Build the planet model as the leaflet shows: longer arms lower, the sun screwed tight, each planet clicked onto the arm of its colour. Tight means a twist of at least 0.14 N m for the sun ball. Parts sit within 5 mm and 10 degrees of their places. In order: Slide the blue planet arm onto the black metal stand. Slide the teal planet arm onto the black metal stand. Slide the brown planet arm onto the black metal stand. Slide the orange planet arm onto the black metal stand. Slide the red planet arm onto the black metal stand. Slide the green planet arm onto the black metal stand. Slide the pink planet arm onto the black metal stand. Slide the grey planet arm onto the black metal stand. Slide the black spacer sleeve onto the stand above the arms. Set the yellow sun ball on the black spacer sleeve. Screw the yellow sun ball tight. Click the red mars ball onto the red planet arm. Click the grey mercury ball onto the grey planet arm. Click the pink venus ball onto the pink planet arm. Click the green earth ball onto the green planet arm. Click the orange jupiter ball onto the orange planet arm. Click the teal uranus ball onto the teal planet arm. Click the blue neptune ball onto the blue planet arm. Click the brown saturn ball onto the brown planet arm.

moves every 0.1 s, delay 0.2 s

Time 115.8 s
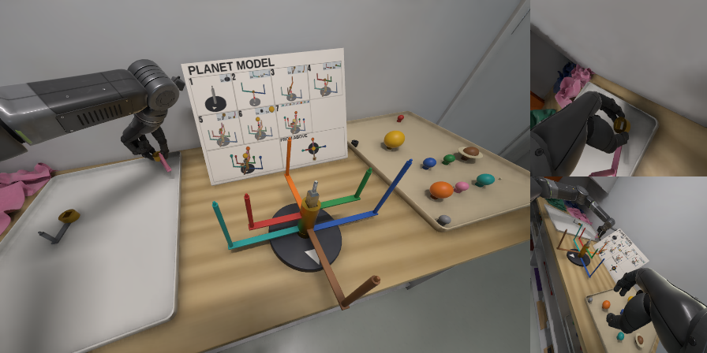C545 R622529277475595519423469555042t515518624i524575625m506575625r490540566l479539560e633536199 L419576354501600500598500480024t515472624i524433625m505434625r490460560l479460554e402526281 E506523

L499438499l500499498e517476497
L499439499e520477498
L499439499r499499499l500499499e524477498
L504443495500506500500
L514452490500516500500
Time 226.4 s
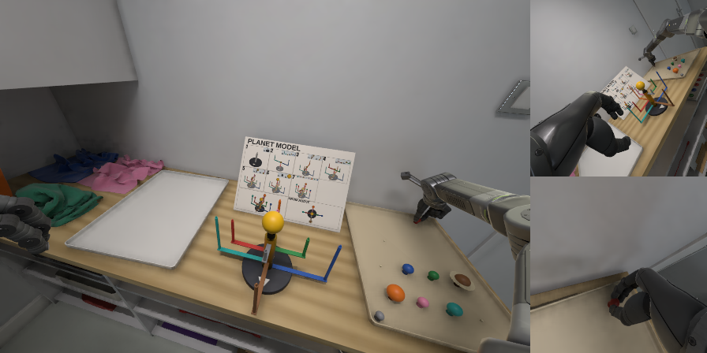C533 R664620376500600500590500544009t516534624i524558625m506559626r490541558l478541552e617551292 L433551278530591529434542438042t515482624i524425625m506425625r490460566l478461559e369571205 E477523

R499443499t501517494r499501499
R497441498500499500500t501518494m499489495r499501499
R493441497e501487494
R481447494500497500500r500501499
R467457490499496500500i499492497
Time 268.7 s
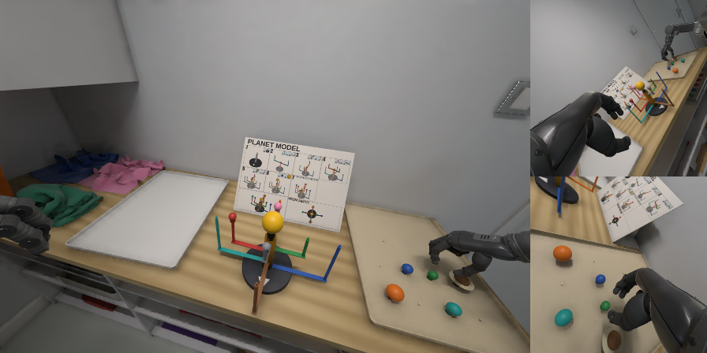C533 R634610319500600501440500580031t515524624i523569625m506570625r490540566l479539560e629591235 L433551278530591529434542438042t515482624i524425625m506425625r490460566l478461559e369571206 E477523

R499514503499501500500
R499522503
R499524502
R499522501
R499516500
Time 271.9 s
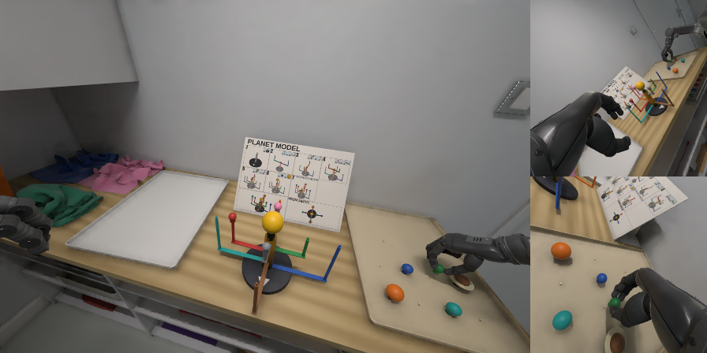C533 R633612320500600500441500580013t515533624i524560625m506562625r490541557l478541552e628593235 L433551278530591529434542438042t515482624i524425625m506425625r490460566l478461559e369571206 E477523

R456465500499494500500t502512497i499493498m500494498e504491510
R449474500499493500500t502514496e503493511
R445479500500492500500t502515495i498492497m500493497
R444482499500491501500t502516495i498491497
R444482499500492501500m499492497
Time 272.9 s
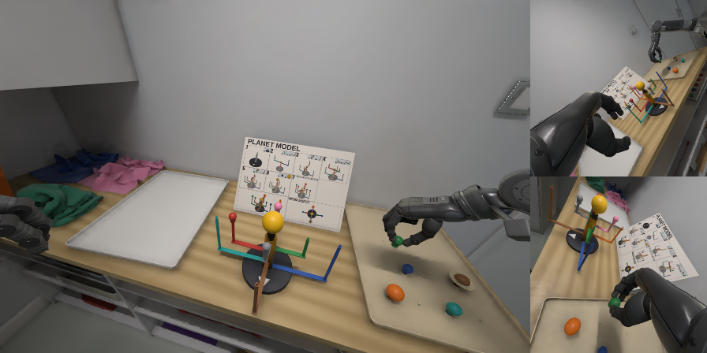C533 R586585320500600500423500564012t515533624i524560625m505561625r490543556l478542551e632582249 L433551278530591529434542438042t515482624i524425625m506425625r490460566l478461559e369571206 E477523

R444482499500492501500e498472533
R444483500500491501500
R444482500500492501500
R445482499500492501500
R446484499500492501500
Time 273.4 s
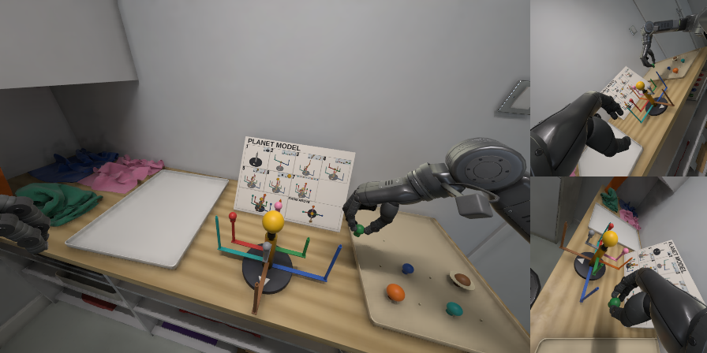C533 R559576320500600499415501552012t515533624i524560625m505561625r490543556l478542551e632568265 L434550278530591529434542438042t515482624i524425625m506425625r490460566l478461559e369571206 E477523

R450490499501492501500
R458498499501494501500
R474508499
R489513500500498501500
R499510500
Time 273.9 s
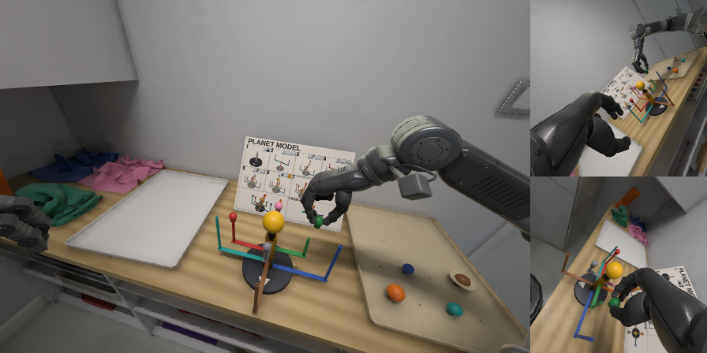C533 R534572320500600500409500541012t515533624i524560625m505561625r490543556l478542551e625551282 L434551278530591529434542438042t515482624i524425625m506425625r490460566l478461559e369571206 E477523

hold
hold
hold
hold
hold
hold
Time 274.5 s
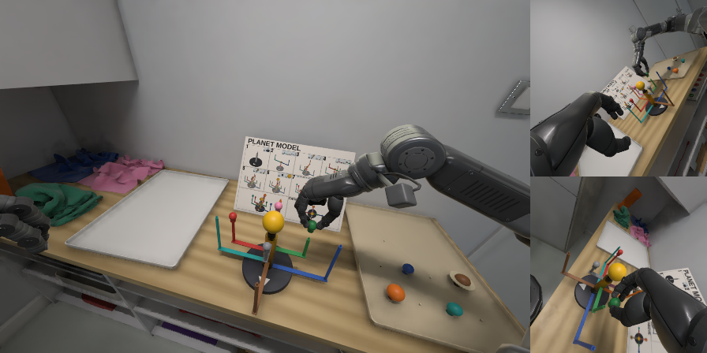C533 R533575320499600499408500540012t515533624i524560625m505561625r490543556l478542551e624551283 L434551278531591529434542438042t515482624i524425625m506425625r490460566l478461559e369571206 E477523

hold
hold
R501500499t501515495
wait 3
R500499499
hold
hold
R500504497501500500500
R500508495
R500511495
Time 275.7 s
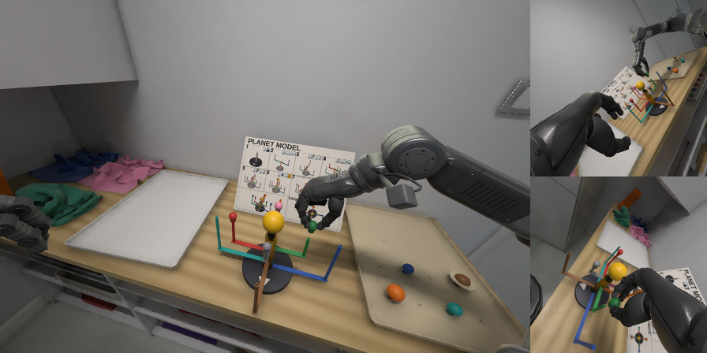C533 R533576320499600500408500540012t515533624i524560625m505561625r490543556l478542551e624551283 L434551278531591529434542438042t515482624i524425625m506425625r490460566l478461559e369571206 E477523

R500509498
R500508499
R500506500
hold
R500501499
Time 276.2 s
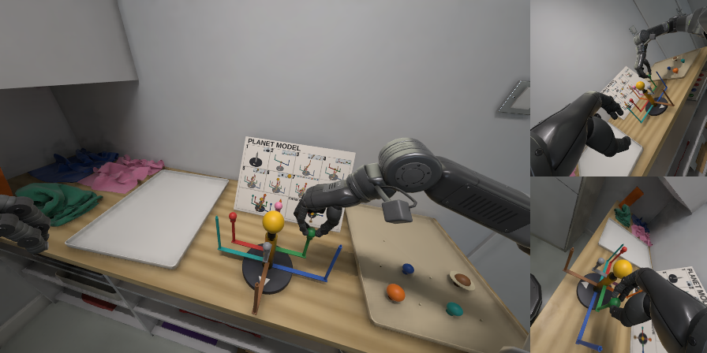C533 R533581319499600500408499540012t515533624i524560625m505561625r490543556l478542551e625553282 L434551278531591529434542438042t515482624i524425625m506425625r490460566l478461559e369571206 E477523

hold
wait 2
R501502499501500502500
R502504499501500503500
R503507498501500503500
R502508498501500502500
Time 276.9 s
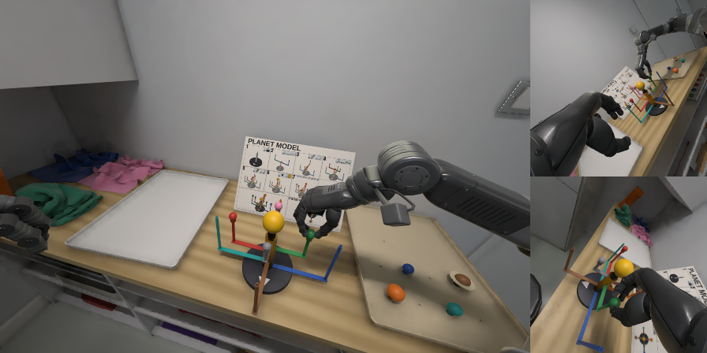C533 R533582319499600501408499540012t515533624i524560625m505561625r490543556l478542551e626554281 L434551278531591529434542438042t515482624i524425625m506425625r490460566l478461559e369571206 E477523

R502510499500500502500
R501510499
R501510500
R500509499500500500500
Rt502517495m501494498
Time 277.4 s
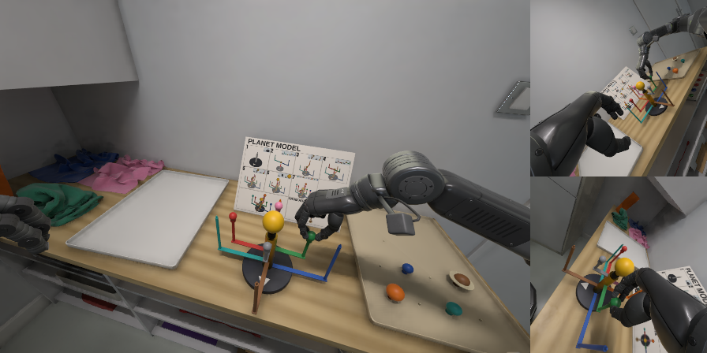C533 R534583319494600503409493540012t515533624i524559625m505561625r490543556l478542551e627557278 L434551278531591529434542438042t515482624i524425625m506425625r490460566l478461559e369571206 E477523

hold
R500508500
R500506500t501509498i499496499m500497499
R500505500t499500500i500499500m499500500
R500503500t500499500i500501500m499501500
R500500500t500498500i500502500m500501500
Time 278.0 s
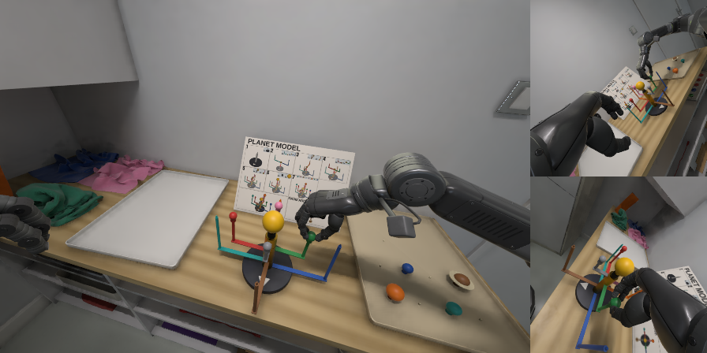C533 R534584319493600503409492540013t515532624i524559625m506561625r490543556l478542551e628558278 L434551278531591529434542438042t515482624i524425625m506425625r490460566l478461559e369571206 E477523

R501495499t500498500i500502500m500502500
R501488499t500498500i500502500m500502500
R503478499t500492500i500510500m500509500r500499504l501498502
R506467498t501487500i500516500m501515500l500499503
R517470496499501499500i500513500m501512500r500497504l501498506
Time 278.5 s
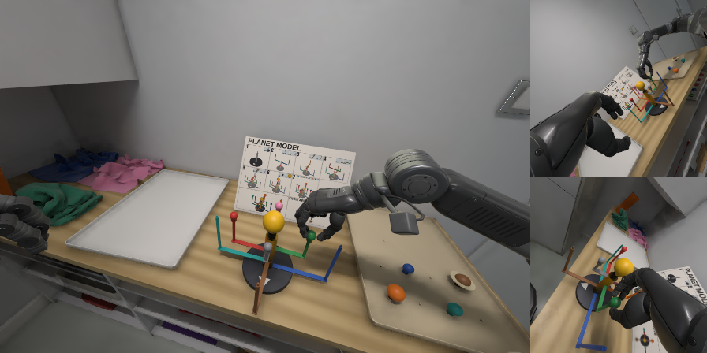C533 R534582318494600502409493540019t514529624i524563625m505565625r490543556l478542551e628557278 L434550278531591529434542438042t515482624i524425625m506425625r490460566l478461559e369571205 E477523

R533484492499503499500m500505500r500499505l500500504
R546501490499504498500r500499505l500500502e515530469
R551511489500504498500r500500504l500500502e514534461
R552516488499504498500e510536459
R552518488499504498500e507538458
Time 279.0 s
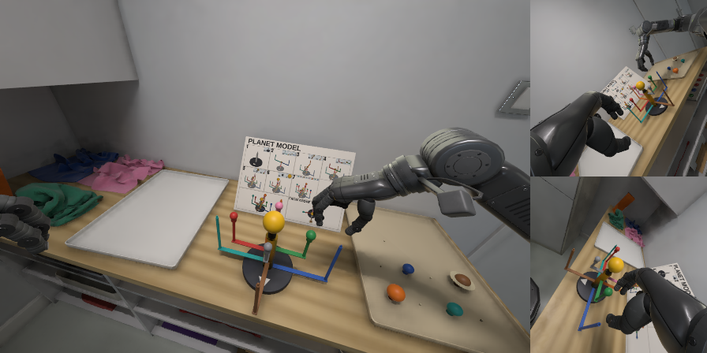C533 R546572316495600502410494543046t515517624i524578625m506578625r490540563l478540557e630562272 L434551278531591529434542438042t515482624i524425625m506425625r490460566l478461559e369571205 E477523

R550517489499504498500r500500501l500500501
R551517490499504497500
R551517490499504498500
R550518490499504498500
R546523490499504498500
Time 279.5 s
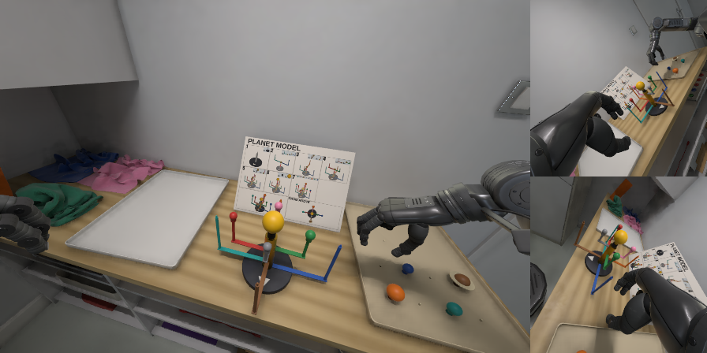C533 R572581310497600501413497550046t515516624i524578625m506577625r490540566l478540559e632580252 L433551278531591529434542438042t515482624i524425625m506425625r490460566l478461559e369571206 E477523

R540530492499503498500l501499501e492520468
R530537494499502498500e492517467
R517541496
R507536499500501499500
R502526500
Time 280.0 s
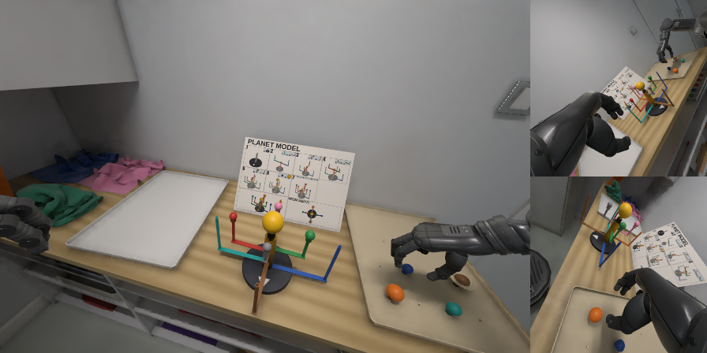C533 R593595306499600500416499555046t515516624i524578625m506577625r490540566l479539559e628592235 L433551278531591529434542438042t515482624i524425625m506425625r490460566l478461559e369571206 E477523

R500515501
hold
hold
R499499500
hold
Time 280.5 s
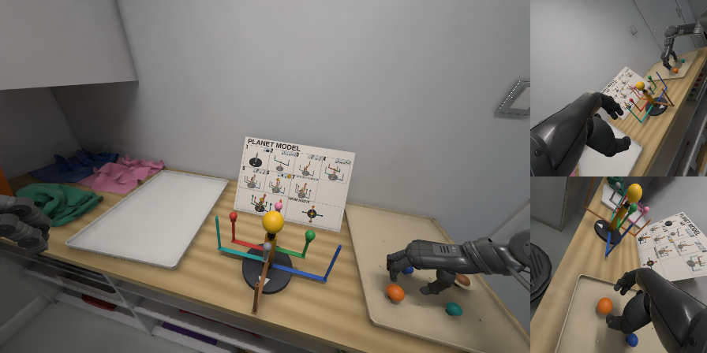C533 R595607305500600500417500555046t515516624i524578625m506577625r490540566l479539560e626596229 L433551278530591529434542438042t515482624i524425625m506425625r490460566l478461559e369571206 E477523

hold
hold
hold
R499499501
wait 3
R499507501
R498516503
R498524503
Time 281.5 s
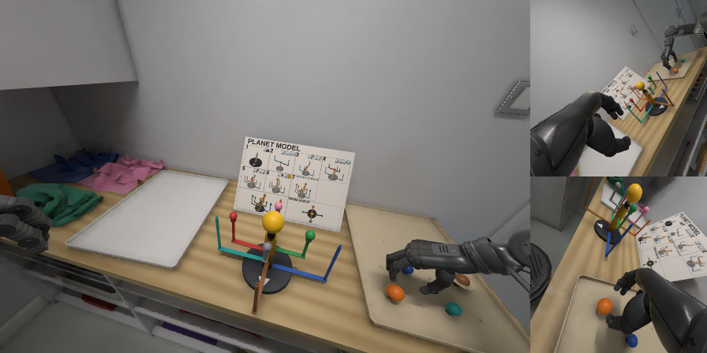C533 R595607306500600500417500555046t515516624i524578625m506577625r490540566l479539560e626596229 L433551278530591529434542438042t515482624i524425625m506425625r490460566l478461559e369571206 E477523

R499526502
R499523501
R499516501
R500508500
R500503500
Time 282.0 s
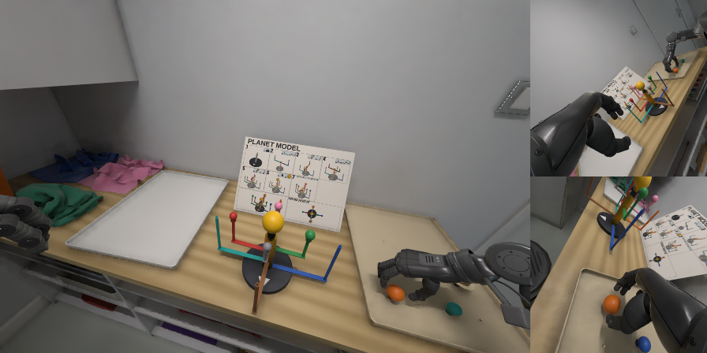C533 R594618307500600500417500555046t515516624i524578625m506577625r490540566l479539560e623599226 L433551278530591529434542438042t515482624i524425625m506425625r490460566l478461559e369571206 E477523

hold
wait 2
Rt500505500i500495500m501496500
hold
Rt500505500i500495500m500496500
Rt500504500i500495500m500496500
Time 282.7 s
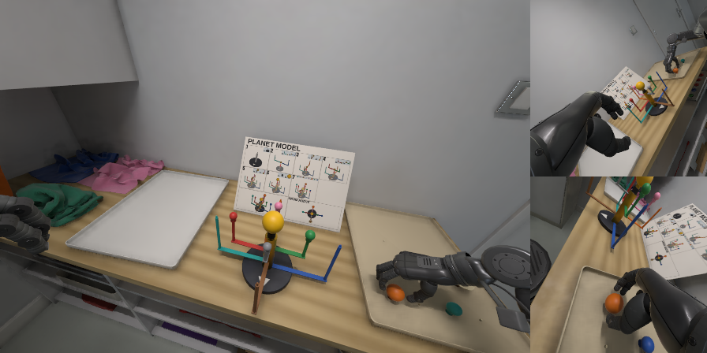C533 R594620307500600500417500555044t515517624i524577625m506577625r490540566l479539560e623600225 L433551278530591529434542438042t515482624i524425625m506425625r490460566l478461559e369571206 E477523

Rt500504500i500495500m500496500
Rt500504500i500495500m500496500
Rt500499500i499500500m500496501
Rt500501500i499499500m500500501
Rt500508498i499496499m500498499r500500499l500500499
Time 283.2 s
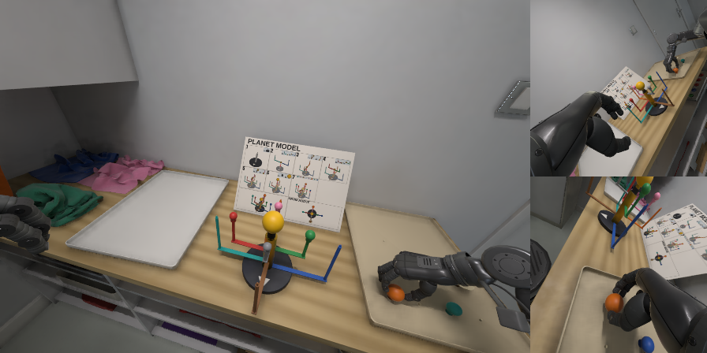C533 R594620307500600500417500555032t515522625i524569626m506570625r490540566l479539560e623600225 L433551278530591529434542438042t515482624i524425625m506425625r490460566l478461559e369571206 E477523

Rt501514497i500493499m500496498r500500497l501500497
hold
Ri499493498m500495498r500500497l501500497
Rt501512497i499493498m500494498r500500497l501500497
Rr500500497
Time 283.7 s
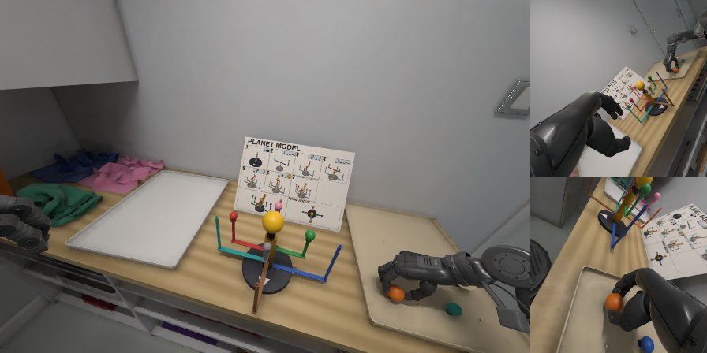C533 R594620307500600500417500555029t515524624i524569626m507569625r490540564l479539557e623600226 L433551278530591529434542438042t515482624i524425625m506425625r490460566l478461559e369571206 E477523

Rt501513497r500500497l500500498
R499498500t501514497i499493498r500500497l500500498
R499494500m499494498
R499487501r500501498l500501498
R500476501i499492499
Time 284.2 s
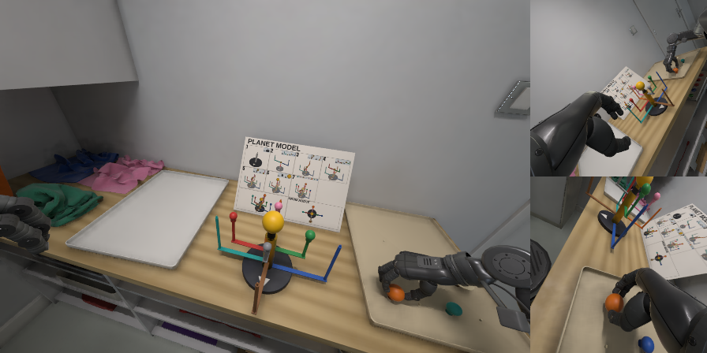C533 R594619307500600500417500555029t515524624i524568625m507569625r490540559l479539553e623600225 L433551278530591529434542438042t515482624i524425625m506425625r490460566l478461559e369571206 E477523

R498465502
R492456505t502514497i499492498m500493498r499501499l500501499
R484452510t502515497e515476530
R473456517r500501499
R463464522t502517496r500501499l500501500
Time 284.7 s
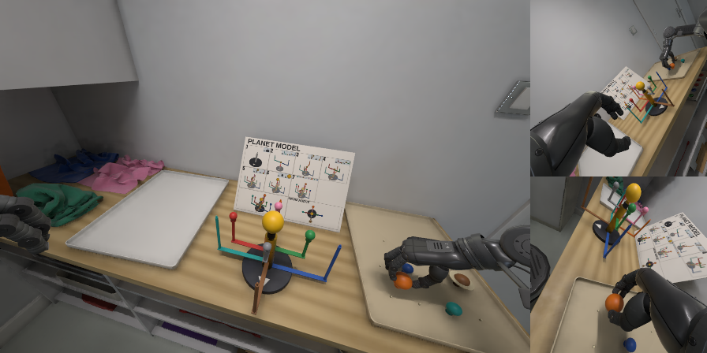C533 R592604308500600501417500555028t515524624i524568625m506569625r490541557l479541551e626596231 L433551278530591529434542438042t515482624i524425625m506425625r490460566l478461559e369571206 E477523

R456472526i498491498m500493498
R454477528r500502499
R452480529m500492497
R453480529
R452480529
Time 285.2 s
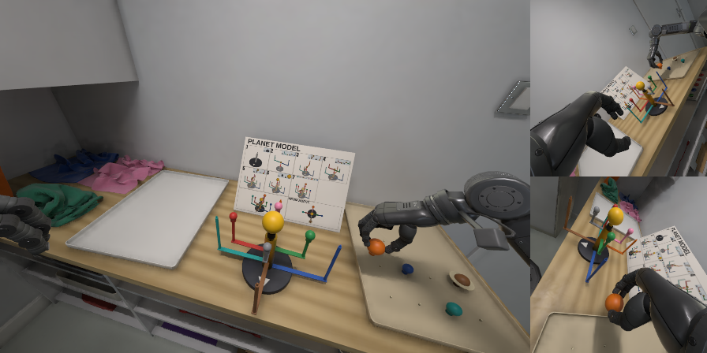C533 R573588320501600500417501555028t515525624i524568625m506569625r490543556l478542551e632581253 L433551278530591529434542438042t515482624i524425625m506425625r490460566l478461559e369571206 E477523

R452480529
R453480528
R454480528
R453479528
R454480528e470461538
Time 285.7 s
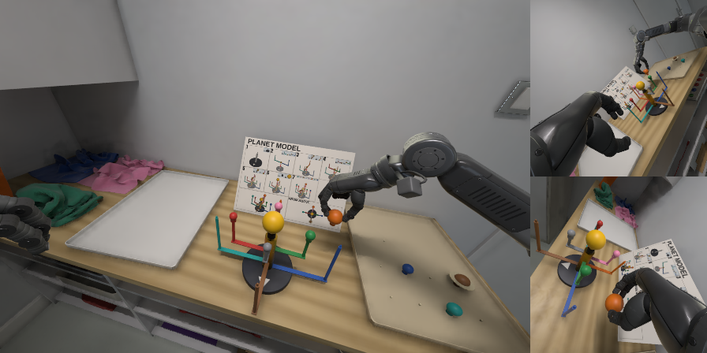C533 R550579334501600499417501555028t515525624i524568625m506569625r490543556l478542551e628559276 L433551278530591529434542438042t515482624i524425625m506425625r490460566l478461559e369571205 E477523

R453480529e466465537
R453481529e463468534
R457487526e465476529
R464496522e470484523
R478506513
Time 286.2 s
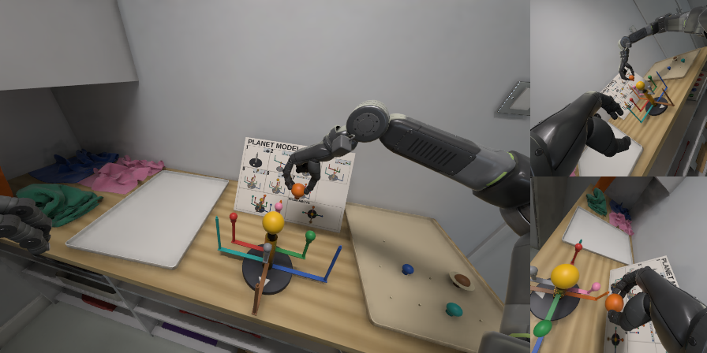C533 R526570349501600499417501555028t515525624i524568625m506569625r490543556l478542551e613539295 L433551278530591529434542438042t515482624i524425625m506425625r490460566l478461559e369571205 E477523

R492511505
R500510500
hold
hold
hold
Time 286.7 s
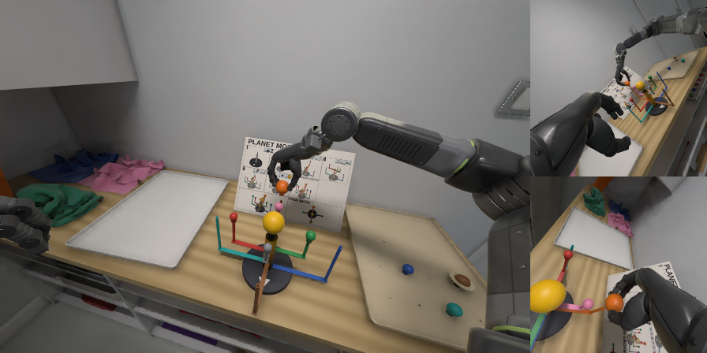C533 R518573354501600500417501555028t515525624i524568625m506569625r490543556l478542551e605536301 L434551278531591529434542438042t515482624i524425625m506425625r490460566l478461559e369571205 E477523

hold
hold
hold
hold
hold
R501498499
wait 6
R501505498500499501500
R502510498t501517496
R502513499
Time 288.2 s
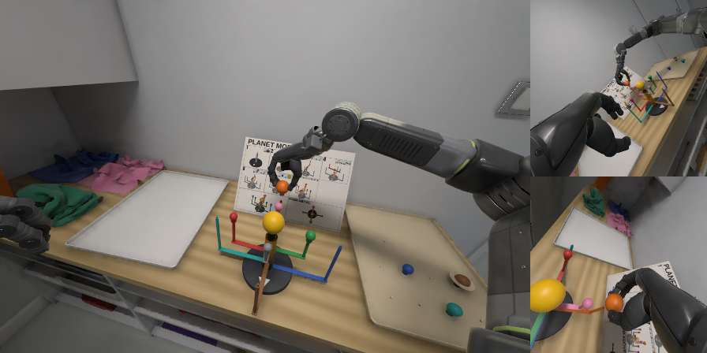C533 R519573354500600500417500556028t515525624i524568625m506569625r490543556l478542551e605536301 L433551278531591529434542438042t515482624i524425625m506425625r490460566l478461559e369571205 E477523

R501511499501500501500
R500509499
R501506499
R500502499
hold
